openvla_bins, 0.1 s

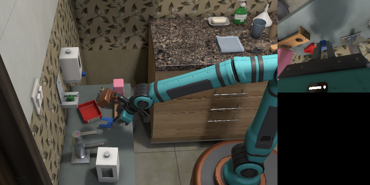R -102 131 1438, -55 52 66, -15 71 -69, 19. Camera 1202, 0 -70 -72

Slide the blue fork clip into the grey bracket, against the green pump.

121 113 127 128 123 124 1
